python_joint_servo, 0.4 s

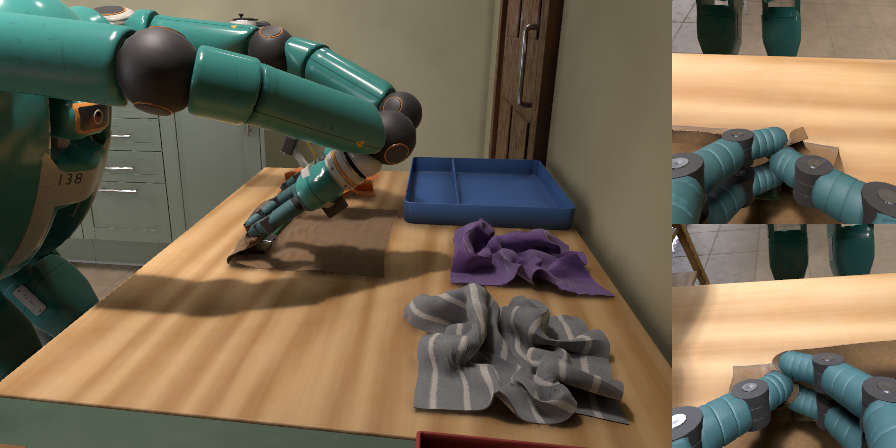R joints 112 31 -99 44 137 -115 -53, 470 -107 44, -81 -1 -59, 0 100 -2, 0, tips 0 -3 141, 12 5 144, -12 8 145. L joints 113 29 -102 41 140 -115 -56, 474 100 47, -81 1 -59, 2 100 -2, 0, tips 0 1 140, 12 -6 144, -12 -6 145. Torso joints 368. Base. Camera 710 -861 318, -15 93 -32, 99 16 -1
right.servo_j([1.950, 0.537, -1.730, 0.774, 2.396, -2.008, -0.917])
right.gripper.move(0.000)
right.move_thumb(0.000, -0.003, 0.141)
right.move_index(0.012, 0.005, 0.144)
right.move_middle(-0.012, 0.008, 0.145)
left.servo_j([1.975, 0.497, -1.788, 0.717, 2.444, -2.015, -0.985])
left.gripper.move(0.000)
left.move_thumb(0.000, 0.001, 0.140)
left.move_index(0.012, -0.006, 0.144)
left.move_middle(-0.012, -0.006, 0.145)
torso.move(0.368)
base.move(0.000, 0.000, 0.000)

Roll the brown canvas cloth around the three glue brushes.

right.servo_j([2.062, 0.381, -2.305, 0.585, 2.844, -2.000, -1.164])
right.move_thumb(0.000, 0.017, 0.128)
right.move_index(0.012, -0.013, 0.134)
right.move_middle(-0.012, -0.014, 0.134)
left.servo_j([2.034, 0.417, -2.077, 0.600, 2.666, -2.015, -1.114])
left.move_thumb(0.000, -0.017, 0.128)
left.move_index(0.012, 0.014, 0.133)
left.move_middle(-0.012, 0.015, 0.133)
